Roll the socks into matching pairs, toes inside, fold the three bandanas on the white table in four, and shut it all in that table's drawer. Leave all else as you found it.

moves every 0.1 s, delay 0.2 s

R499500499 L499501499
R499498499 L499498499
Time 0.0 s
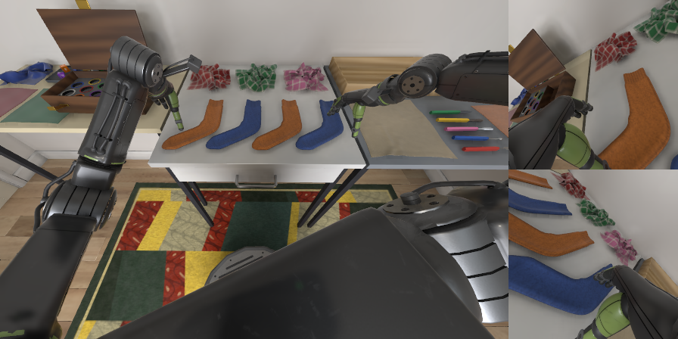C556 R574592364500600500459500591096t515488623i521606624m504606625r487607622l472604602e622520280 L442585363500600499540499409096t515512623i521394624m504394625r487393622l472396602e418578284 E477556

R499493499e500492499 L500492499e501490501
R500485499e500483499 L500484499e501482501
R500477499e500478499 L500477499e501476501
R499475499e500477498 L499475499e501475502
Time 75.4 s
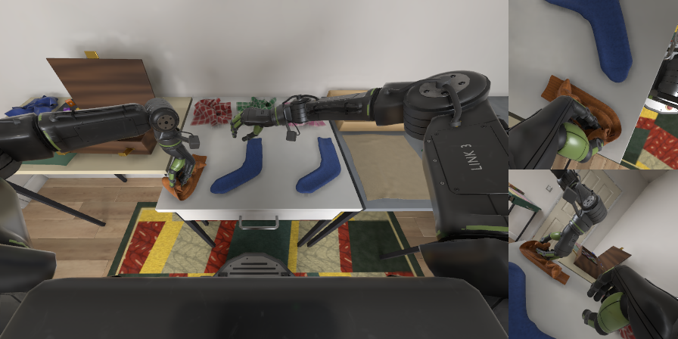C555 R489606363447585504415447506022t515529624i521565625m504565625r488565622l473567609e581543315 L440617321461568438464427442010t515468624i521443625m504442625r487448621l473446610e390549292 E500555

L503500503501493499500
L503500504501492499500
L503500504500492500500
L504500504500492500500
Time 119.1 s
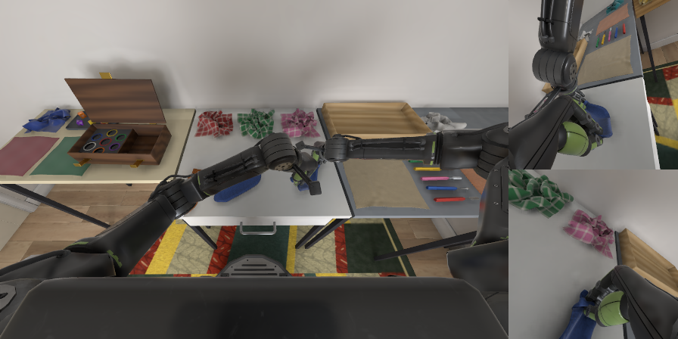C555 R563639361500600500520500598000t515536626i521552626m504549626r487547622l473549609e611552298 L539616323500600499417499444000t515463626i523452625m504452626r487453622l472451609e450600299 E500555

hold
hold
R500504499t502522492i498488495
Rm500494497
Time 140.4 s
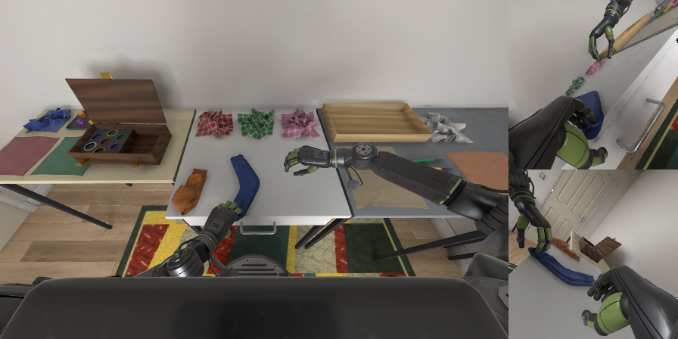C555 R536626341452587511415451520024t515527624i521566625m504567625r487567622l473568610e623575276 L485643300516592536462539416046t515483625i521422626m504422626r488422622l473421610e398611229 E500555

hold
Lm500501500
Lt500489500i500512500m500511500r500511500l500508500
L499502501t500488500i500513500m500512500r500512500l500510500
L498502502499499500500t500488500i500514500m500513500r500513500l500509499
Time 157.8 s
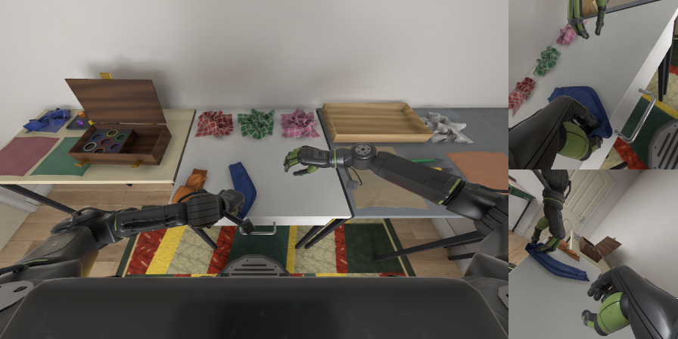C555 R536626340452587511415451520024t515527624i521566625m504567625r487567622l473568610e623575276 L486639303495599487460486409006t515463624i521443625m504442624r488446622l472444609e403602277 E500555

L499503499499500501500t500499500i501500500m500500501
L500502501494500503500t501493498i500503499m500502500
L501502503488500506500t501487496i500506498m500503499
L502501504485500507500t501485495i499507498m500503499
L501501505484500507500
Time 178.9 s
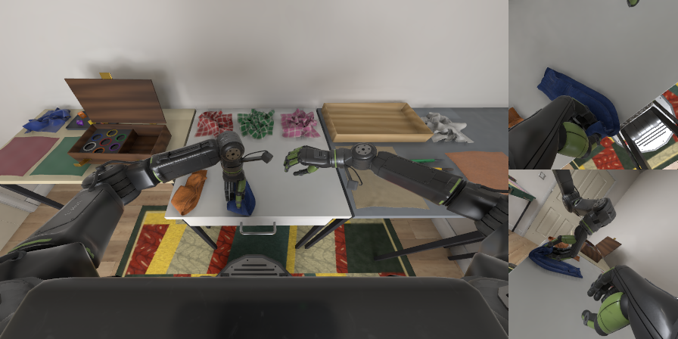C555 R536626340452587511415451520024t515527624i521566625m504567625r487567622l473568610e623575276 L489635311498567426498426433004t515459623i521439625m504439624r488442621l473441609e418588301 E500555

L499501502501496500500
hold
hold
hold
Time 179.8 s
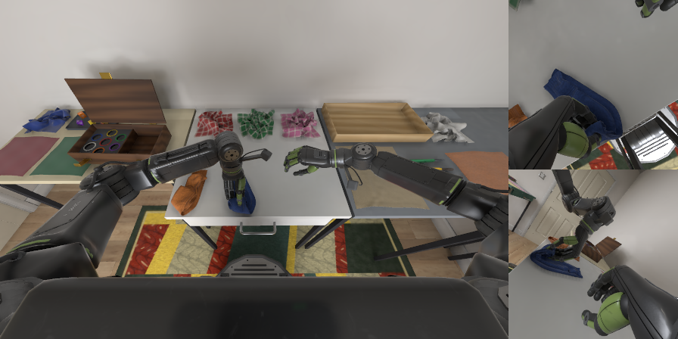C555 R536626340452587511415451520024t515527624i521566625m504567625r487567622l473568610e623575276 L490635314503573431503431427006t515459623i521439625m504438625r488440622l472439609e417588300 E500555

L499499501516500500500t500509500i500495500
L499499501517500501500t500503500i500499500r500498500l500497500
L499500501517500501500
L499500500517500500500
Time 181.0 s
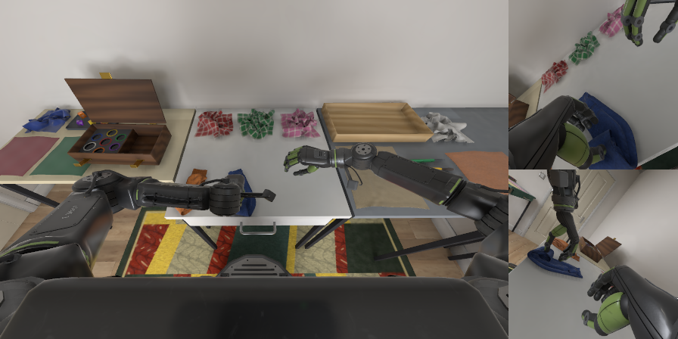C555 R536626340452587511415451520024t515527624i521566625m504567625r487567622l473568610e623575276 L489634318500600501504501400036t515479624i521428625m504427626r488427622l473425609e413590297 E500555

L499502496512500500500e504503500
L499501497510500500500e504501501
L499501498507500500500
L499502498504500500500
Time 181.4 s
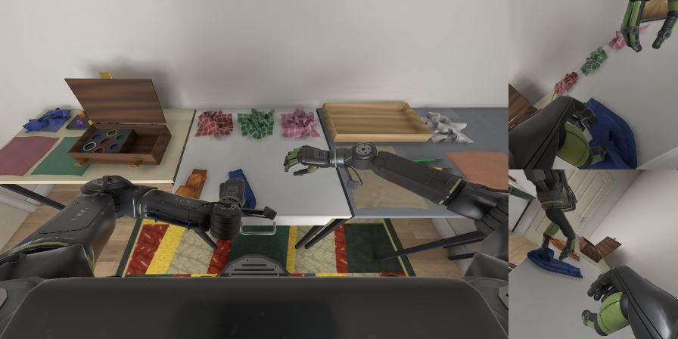C555 R536626340452587511415451520024t515527624i521566625m504567625r487567622l473568610e623575276 L490634317500598521503521402036t515479624i521428625m504427626r488427622l473425609e415593296 E500555

hold
hold
hold
L500498500499500500500t500505500i500494500m500495500r500494500l500494500
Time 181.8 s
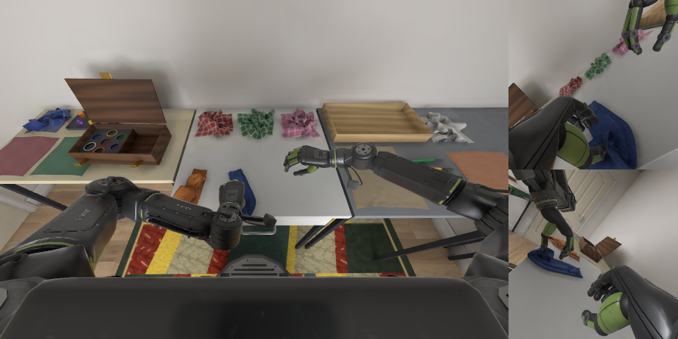C555 R536626340452587511415451520024t515527624i521566625m504567625r487567622l473568610e623575276 L490634317500596528504528404036t515479624i521428625m504427626r488427622l473425609e415594296 E500555

L500495501498500500500t500512500i500490500m500490500r500490500l501493500
L499493501497500500500l500493500
L499492500496500500500t500506500l500495500
L499491500493500500500t500501500
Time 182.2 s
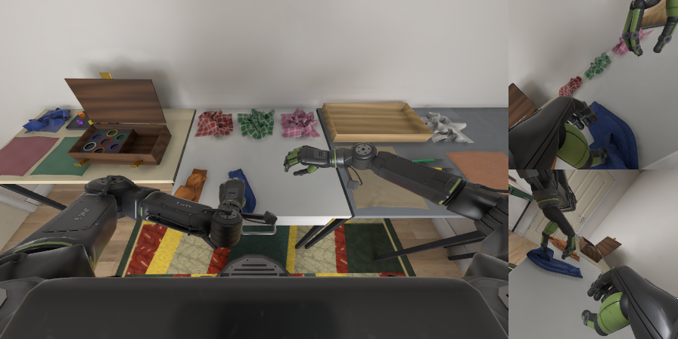C555 R536626340452587511415451520024t515527624i521566625m504567625r487567622l473568610e623575276 L490633317499597526504526403050t515486624i521421626m504421626r488420622l473419609e415593296 E500555

L499491499491500500500t500499500
L499493499492500500500
L499495499493500500500
L499497499
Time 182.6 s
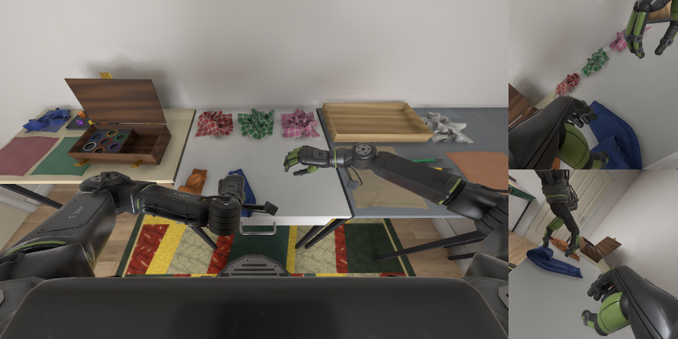C555 R536626340452587511415451520024t515527624i521566625m504567625r487567622l473568610e623575276 L490629317499599515504515401056t515489624i521418625m504417626r488417622l473416609e415591297 E500555

hold
hold
hold
L500501496499500500500t500503500i500497500m500497500r500497500l500497500
L500502492499501500500
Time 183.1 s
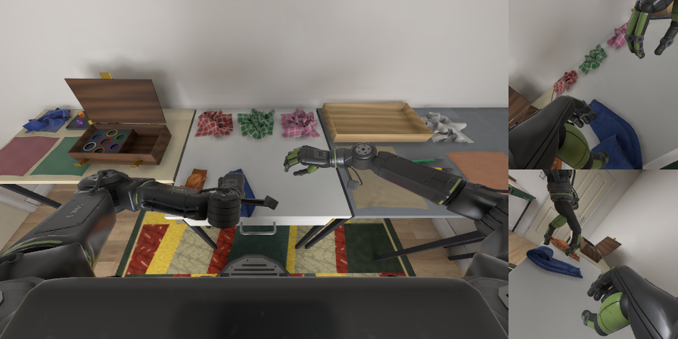C555 R536626340452587511415451520024t515527624i521566625m504567625r487567622l473568610e623575276 L490628317499599510504510401056t515489624i521418625m504417626r488417622l473416609e415590298 E500555

L500502490499501499500
L500503490499501499500e500498501
L499505490498502500500e500498501
L499506490498503500500
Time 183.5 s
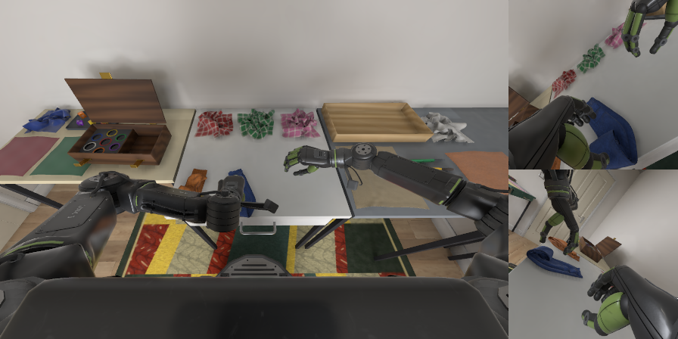C555 R536626340452587511415451520024t515527624i521566625m504567625r487567622l473568610e623575276 L490628314500600509503509400061t515491624i521415625m504415626r488415622l472412609e415591298 E500555

L499507490498503500500
L499508490498503500500
L498510491498504500500
L497512493498504500500
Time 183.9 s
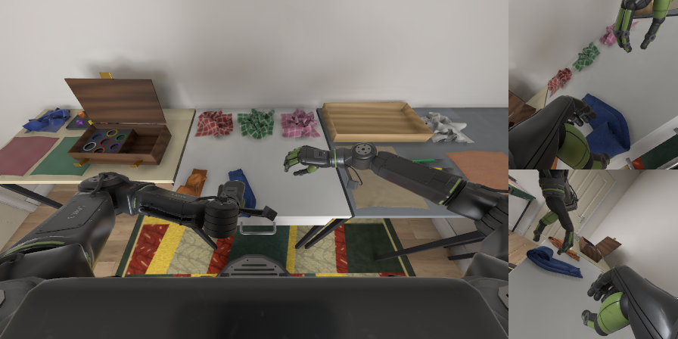C555 R536626340452587511415451520024t515527624i521566625m504567625r487567622l473568610e623575276 L490630310500600506499506400062t515492624i521415625m504415626r488415622l472412609e414591297 E500555

L497512496499503500500
L498512498500502500500
L499511499
L499510499501501499500
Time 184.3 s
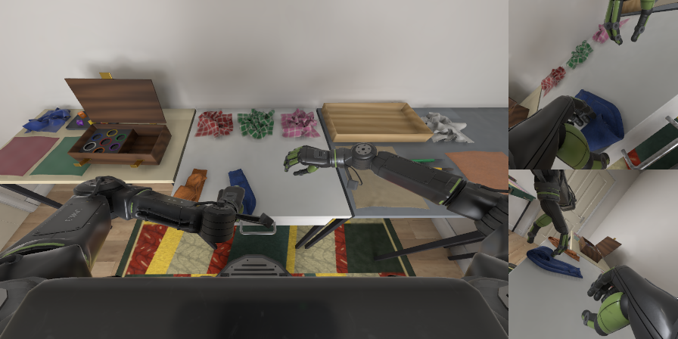C555 R536626340452587511415451520024t515527624i521566625m504567625r487567622l473568610e623575276 L489635308500600504494504400062t515492624i521415625m504415626r488415622l472412609e412592295 E500555

L499509499
L499508499501501500500
hold
hold
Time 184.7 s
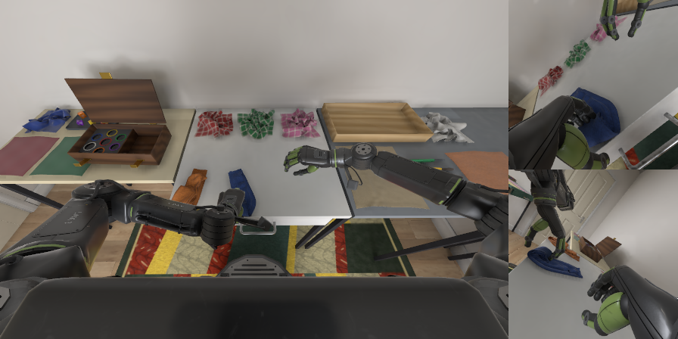C555 R536626340452587511415451520024t515527624i521566625m504567625r487567622l473568610e623575276 L489639308501600505492505400062t515492624i521415625m504415626r488415622l472412609e411593293 E500555

hold
L499504497503500500500
L498506494506500500500i500499500
L498506491507500499500e502504497
L498506489508500499500m500501500
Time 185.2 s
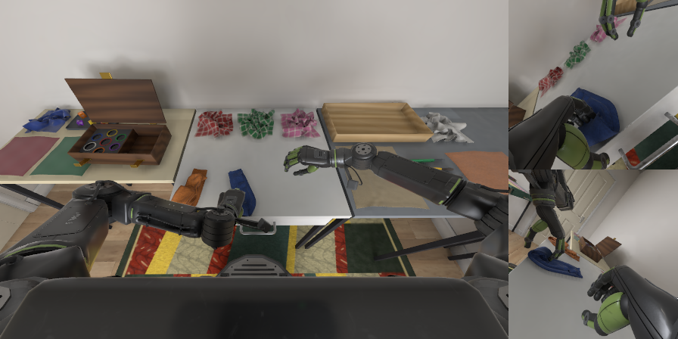C555 R536626340452587511415451520024t515527624i521566625m504567625r487567622l473568610e623575276 L489640308501600507492507401062t515492624i521415625m504415625r488415622l472412609e411594293 E500555

L498507489509500499500i499501500
L499507489509500499500
L499507489508500500500
L498507489508500500500i500502500m500502499
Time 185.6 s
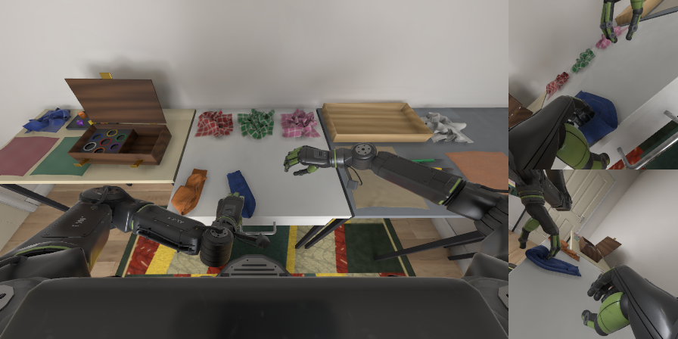C555 R536626340452587511415451520024t515527624i521566625m504567625r487567622l473568610e623575276 L489641305502598520492520402064t515492624i521413625m504413625r488415622l472412609e411597291 E500555

L498506491508500499500i500503500m500503499
L498506493507500499500m500503500e501509491
L499505495505500500500e499509490
L499504497504500500500i500503500e499507491
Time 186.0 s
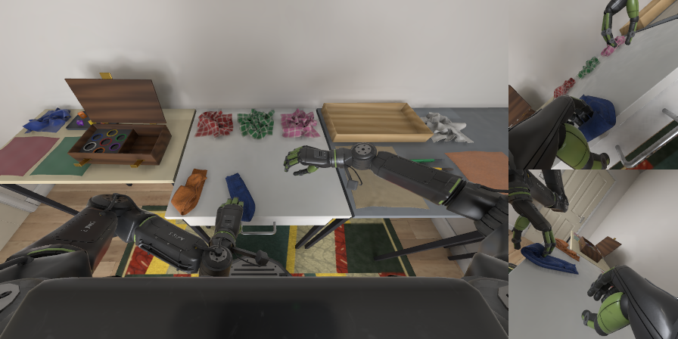C555 R536626340452587511415451520024t515527624i521566625m504567625r487567622l473568610e623575276 L489642302503594533492533406063t515492624i521413625m504414625r488414622l472412609e413601288 E500555

L499504498m500503500
Li501503501
Li501503501
hold
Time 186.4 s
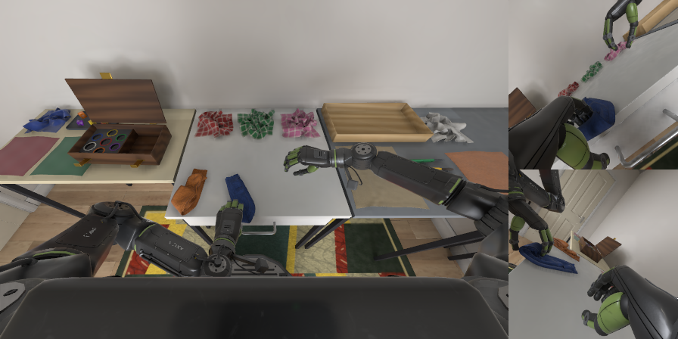C555 R536626341452587511415451520024t515527624i521566625m504567625r487567622l473568610e623575276 L489643301503592539492539408063t515492624i521414625m504414625r488414622l472412609e413604284 E500555

L499503498500500500500t500494500i500507500m500507500r500506500l500505500
L499504499501500500500t500488500i500511500m500512500r500512500l500511500e498502496
L499504499502500500500t500488500m500512500r500512500l500511500e497504493
L498505500503500500500t500489500m500509500r500510500l500510500e497505492
L498505500503500500500t500498500i500502500m500502500r500502500l500502500e497505492
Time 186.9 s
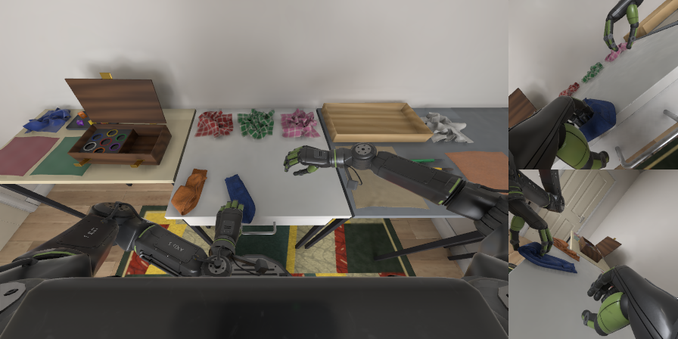C555 R536626341452587511415451520024t515527624i521566625m504567625r487567622l473568610e623575276 L489643301504591541492541409054t515487624i521417626m504418625r488420622l473418610e413604284 E500555

L498505501t501493499i500506499m500504499r500502500l500502500e497504492
L499504502t500498500m500501500r500502500l500502500e496502493
L499503502t500498500i500506500e497502494
L499503502m500499500e497502494
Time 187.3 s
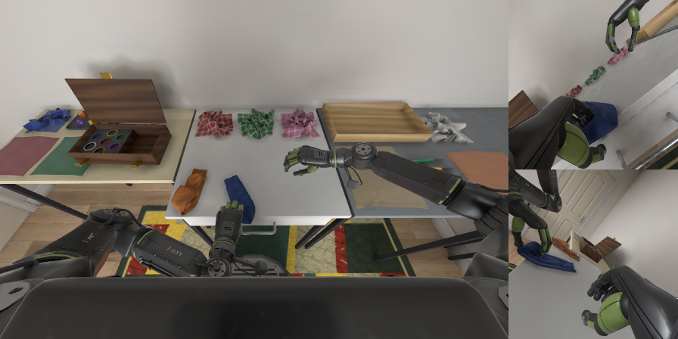C555 R536626341452587511415451520024t515527624i521566625m504567625r487567622l473568610e623575276 L489642302504589545493545411040t515478624i521422626m504423625r488427622l472426610e411606281 E500555

L499502503i500505500m500499500
L499502503i500505500
L499502503500500500500t500494499i500503499m500502500r500501500
L499502503499500500500t501488497i499506499m500504500
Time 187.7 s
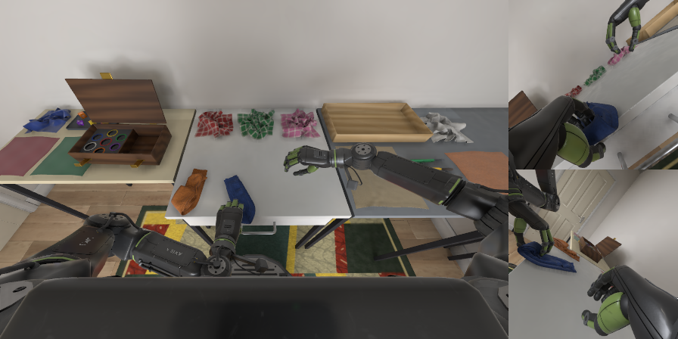C555 R536626341452587511415451520024t515527624i521566625m504567625r487567622l473568610e623575276 L489642303504589545492545411036t515476624i521426626m504424625r488430622l472428610e410607278 E500555

L499501502495500501500t501483495i499507498m500506499l500501500
L499499501490500501500t501487496i499507499r500501500
L498499501486500501500t500494499r500502500l500502500
L498499502484500502500t500502501i500501500m500500501
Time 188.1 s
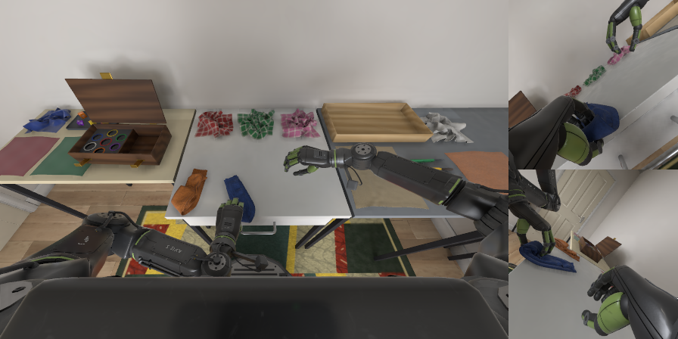C555 R536626341452587511415451520024t515527624i521566625m504567625r487567622l473568610e623575276 L489642304504590543492543410023t516467622i521431624m504427625r488431622l472428610e410606279 E500555

L499499502483500502500m500500501r500502500l500502500
L499499502483499502500t500502501i500501500m500501500r500502500l500502500e501492512
L499499502484499502500t500501501i500501501m500501500
L499499501486500501500t499502501i500500501
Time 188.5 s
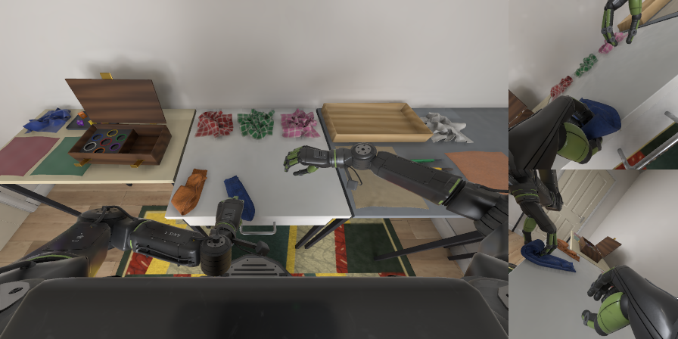C555 R536626341452587511415451520024t515527624i521566625m504567625r487567622l473568610e623575276 L489641304502597522492522403019t516465622i521433624m504429625r488433622l472430610e410604281 E500555

L499500500491500501500t499503501r500501500l500501500
Ll500502500
Lt500502500r500501500
Lt500502500
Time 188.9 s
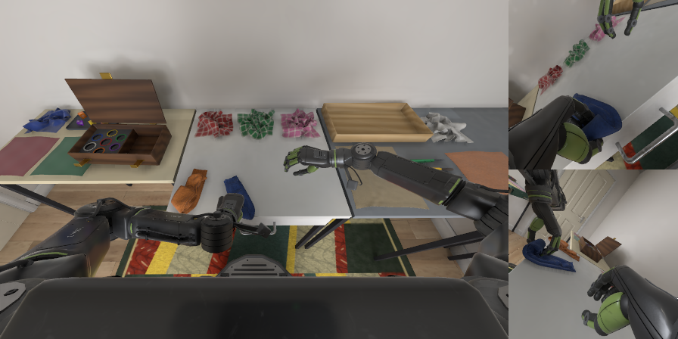C555 R536626341452587511415451520024t515527624i521566625m504567625r487567622l473568610e623575276 L489640304500600504492504400021t515467623i521433625m504430625r488434622l472432610e410602285 E500555

L499502498498500500500t500501500
L499501500493500500500t501495499i500503500m500502500
L499500503488499501500t501488497i500506499m500503499
L500500505485498501500t501486496i500507498m500504499
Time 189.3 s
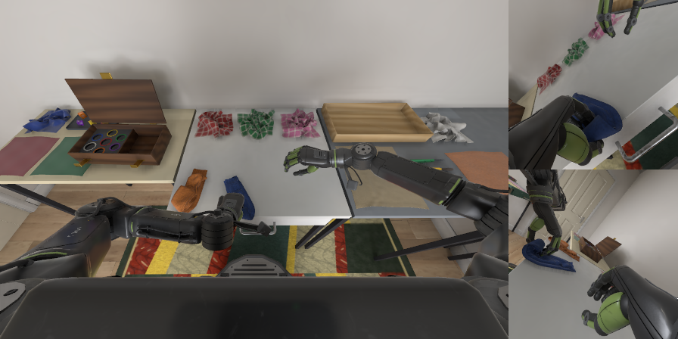C555 R536626340452587511415451520024t515527624i521566625m504567625r487567622l473568610e623575276 L489639304500600502492502400023t515469623i521433625m504430625r488435622l472434610e410602285 E500555

L500500505484498501500i500506498m500503499r500501500
L500499505484498501500t500496499i500503499r500502500l500501500
L500499505484498501500t500502502i500500501m500500501
L500498506484497501500t500503502i500499501m500499501e506493511
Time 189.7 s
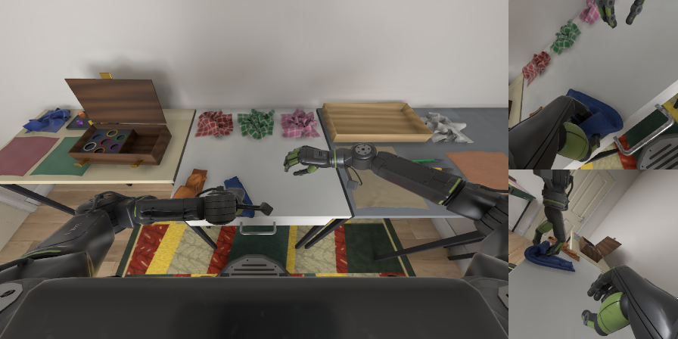C555 R536626340452587511415451520024t515527624i521566625m504567625r487567622l473568610e623575276 L489639306499598480495480402008t516459621i521438624m504434624r488435622l472434610e412600288 E500555

L500497506484497501500i500500501m500500501r500502500l500502500
L500497507484498500500t500499500i500502500m500501500r500502500l500503500
L500497507484498500500m500502500r500502500
L500497507484498500500r500502500e506490512
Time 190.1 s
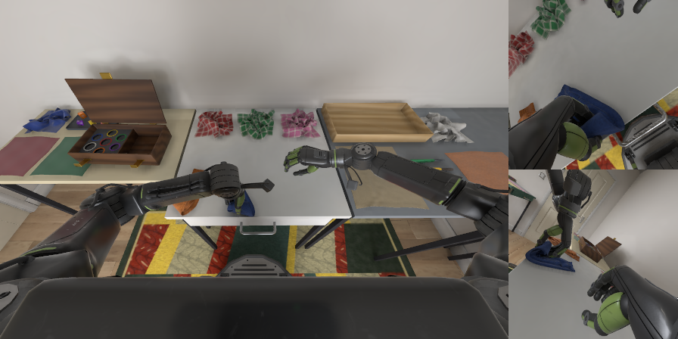C555 R536626340452587511415451520024t515527624i521566625m504567625r487567622l473568610e623575276 L489637307499590457499457410012t515462623i521437625m504433625r488438622l472435610e414598291 E500555

L500497507484498500500t500498500l501501500e504484515
L499497509486498499500m500501500e503483515
L500498508488497499500r500501500e503485513
L500499507491497500500l500501500e504490509
